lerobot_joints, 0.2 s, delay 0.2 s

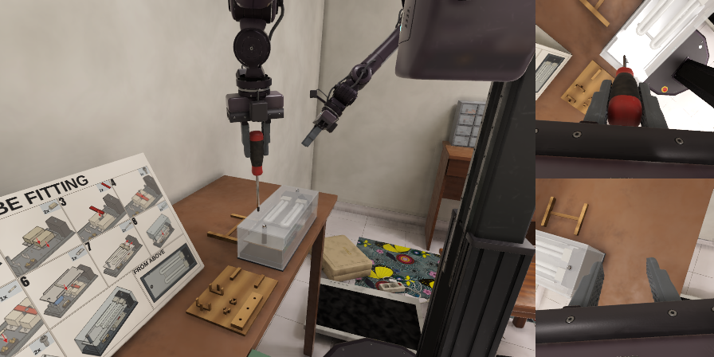R joints 68 99 -119 127 -6 -10 -96, 363 -297 208, 53 34 -78, 26 -94 -23, 49. L joints 105 39 -119 116 -61 4 -75, 412 117 281, 0 -13 -99, -86 -50 6, 29. Torso joints 917. Base. Camera 216 727 454, 25 -90 -35, -96 -27 2
{"right_j1.pos": 68.0, "right_j2.pos": 98.7, "right_j3.pos": -119.0, "right_j4.pos": 126.8, "right_j5.pos": -5.7, "right_j6.pos": -9.9, "right_j7.pos": -96.2, "right_grip.pos": 44, "left_j1.pos": 104.6, "left_j2.pos": 39.2, "left_j3.pos": -118.5, "left_j4.pos": 115.9, "left_j5.pos": -60.6, "left_j6.pos": 3.8, "left_j7.pos": -75.1, "left_grip.pos": 27, "t1.pos": 917.0, "forward.pos": 0.0, "left.pos": 0.0, "turn_left.pos": 0.0}

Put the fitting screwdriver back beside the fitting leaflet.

{"right_j1.pos": 63.2, "right_j2.pos": 89.8, "right_j3.pos": -122.2, "right_j4.pos": 124.8, "right_j5.pos": 9.3, "right_j6.pos": -2.8, "right_j7.pos": -108.2, "right_grip.pos": 44, "left_j1.pos": 101.3, "left_j2.pos": 45.4, "left_j3.pos": -116.6, "left_j4.pos": 113.5, "left_j5.pos": -56.3, "left_j6.pos": 5.7, "left_j7.pos": -68.8, "left_grip.pos": 18, "t1.pos": 917.0, "forward.pos": 0.0, "left.pos": 0.1, "turn_left.pos": 0.0}
